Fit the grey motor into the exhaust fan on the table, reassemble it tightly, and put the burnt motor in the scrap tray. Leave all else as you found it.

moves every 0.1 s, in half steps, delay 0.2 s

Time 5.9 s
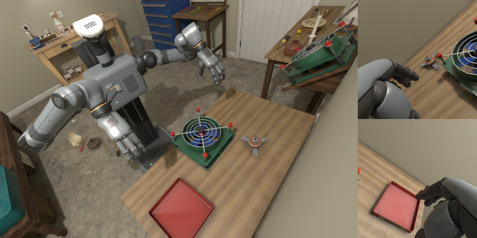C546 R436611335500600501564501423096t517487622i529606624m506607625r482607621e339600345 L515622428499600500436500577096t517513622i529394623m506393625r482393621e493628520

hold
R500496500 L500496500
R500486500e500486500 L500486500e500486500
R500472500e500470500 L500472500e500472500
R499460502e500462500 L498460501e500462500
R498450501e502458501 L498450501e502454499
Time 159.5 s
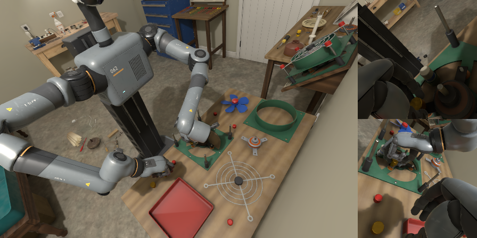C546 R452652323501600500592499538031t517523623i526570624m506571624r487540567e358557316 L483672370500600500563500422015t516468622i525437624m506435624r487460564e505598431

R531432451502532501500 L497500503498388501500r500500497
R529434452500530500500 L498500501498386499500
R522448461500526500500 L498502501500386500500t507462480r500499497
R514466473500518500500 L498502501500390500500
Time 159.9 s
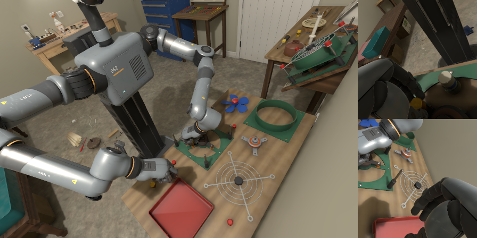C546 R460635311500600500599500511031t517523623i526570624m506571624r487540567e357552318 L482672371501600500600499500015t516468623i525438624m506436624r487460560e513603452

R508482486500508500500 L498500499498410501500
L498500499498436501500t505470487i499515494m500515493
R502500499 L500500500500466500500t501489497i500505498m500505498
Lt500501500i500499500m500499500r500500501
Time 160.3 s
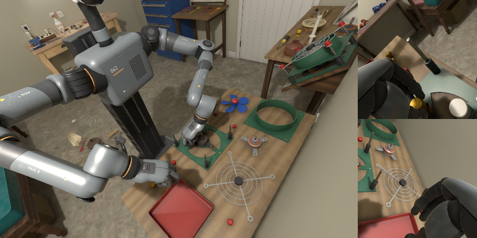C546 R462631307500600500600500503031t517523623i526570624m506571624r487540567e357551318 L481672371499600500578500563015t517468623i525437624m506436624r487459558e515605470

L500498500t500501500i500499500m500499500e503492497
L500496500t500501500i500499500m500499500
R499500502 L501494496t500501500i500498500m500498500
L500494492t500506500i501495500m500495500r500501501
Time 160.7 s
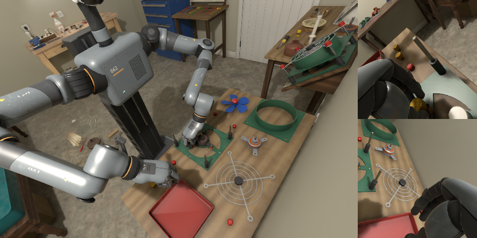C546 R462631307500600500600500503031t517523623i526570624m506571624r487540567e358551318 L481671371500600500575500566020t516471623i525435624m506434624r487459558e515604471

Lt500511500i501490500m500492500r500501504
L499498498t500511500i501493500m500494500r500501506
Lt500505500m500497500r500500506
hold
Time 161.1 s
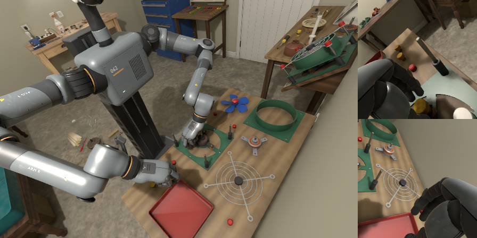C546 R462631307500600500600500503031t517523623i526570624m506571624r487540567e357551318 L481670369500600500575500566036t517479623i526427624m506426624r487460562e515604469

hold
Lr500500501
L502502501t500502501
R501500502
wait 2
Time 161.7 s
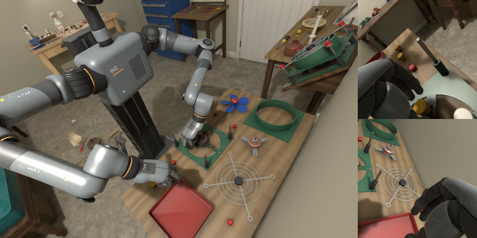C546 R462631307500600500600500503031t517523623i526570624m506571624r487540567e358551318 L481670369500600500575500566037t517480623i526426624m506426624r487460566e516604469

hold
Lt499503500
R505496504501500498500
R514490508502498492500 Lt499504500
R525482514501494488500
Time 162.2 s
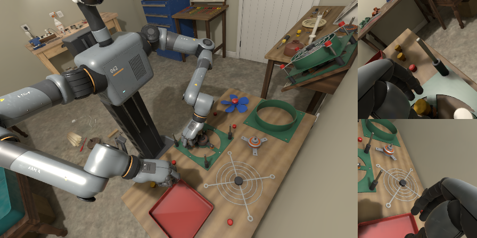C546 R463630307501600500600499503031t517523623i526570624m506571624r487540567e358551318 L481670369500600500575500566037t517480623i526426624m506426624r487460566e516604469

R534474518503492484500
R543468523504492480500
R549462525503494474500 Lt499504501
R551456523502496471500
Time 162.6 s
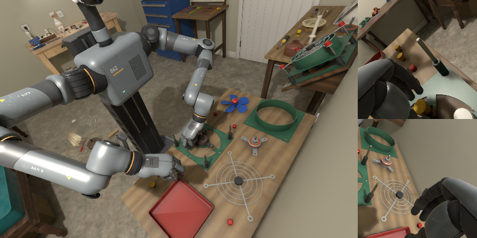C546 R469626311511599502599489507031t517523623i526570624m506571624r487540567e358552318 L481670369500600500575500566037t517480623i526426624m506426624r487460566e516604469

R553450520503498470500
R554446514501500469500
R551450504500504471500 Lt499505500
R548454499500510473500
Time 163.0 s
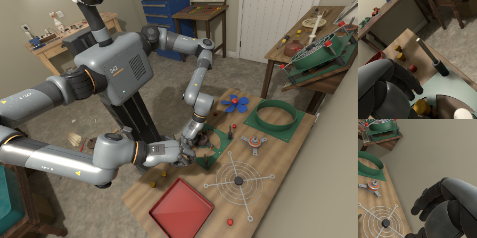C546 R483614315534594504593465509031t517523623i526570624m506571624r487540567e360554316 L481670369500600500575500566037t517480624i526426624m506426624r487460566e516604469

R540460491499514477500
R530472484499516483500
R521486479498520491500e499518496
R511502478500520500500e501520496
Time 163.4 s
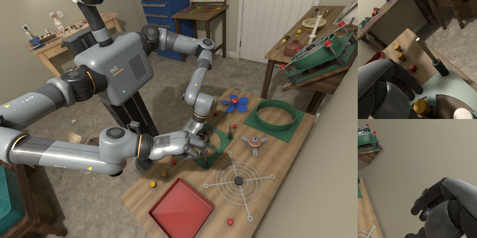C546 R492605313550587500587450501031t517523623i526570624m506571624r487540567e361558315 L481670369500600500575500566038t517480624i526426624m506426624r487460566e516604469

R500524479500520508500e499524496
R488538484500516515500e497524497 L504502501
R477546487500512521500e494522498
R463548483500508527500e489516501
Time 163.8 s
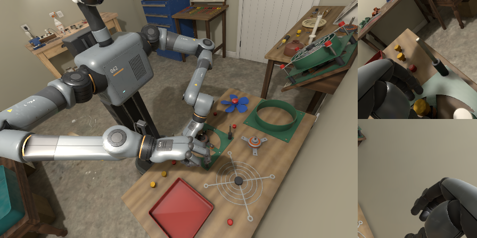C546 R493608309547588494587453490031t517523623i526570624m506571624r487540567e361561314 L481670369500600500575500566038t517480624i526426624m506426624r487460566e515604469

R455546476500504529500e484510504
R449542475498500527500e481504507
R447538480498496527500e483502508 Lt498505500
R447536489501492525500e483500508
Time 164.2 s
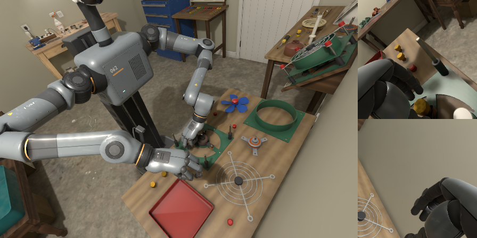C546 R481620304526596492595473486031t517523623i526570624m506571624r487540567e357565315 L481670369500600500575500566037t517480623i526426624m506426624r487460566e515604470

R452532501503490524500e486500506
R456526508505488520500e488498507
R461522512505488518500e490498505 Lt498505501
R469518514504488514500e493498504
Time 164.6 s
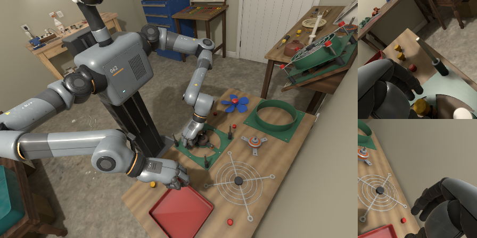C546 R470627303510599496599490493031t517523623i526570624m506571624r487540567e353564317 L481670369500600500575500566038t517480623i526426624m506426624r487460566e515604470

R475512514505488512500e495498503 Lt498505501
R480510511504490509500e495500503
R490506507503494505500
R494504505
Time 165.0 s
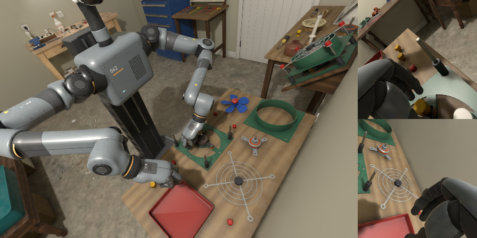C546 R464630306502600499600498501031t517523623i526570624m506571624r487540567e352564317 L481670369500600500575500566038t517480624i526426624m506426624r487460566e515604470

hold
Lt497506500
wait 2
L485504496
L467506492
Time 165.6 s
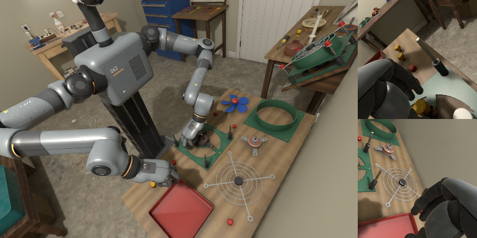C546 R462631307500600500600500502031t517523623i526570624m506571624r487540567e351564318 L481670370500600500575500566038t517480624i526426624m506426624r487460566e516604470

L462504489t500501500
L468502487t502496499
R498498499 L474498476t503491499
L484498468t502485499
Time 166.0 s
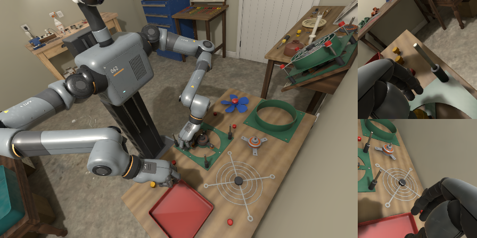C546 R463631307500600500600500502031t517523623i526570624m506571624r487540567e352564318 L476671368500600501575500566047t514489624i526426624m506426624r487460566e515606468

L498498464t500480499
R497504495 L515498463t495476499
L529496471t490475498
L540498485t485478497
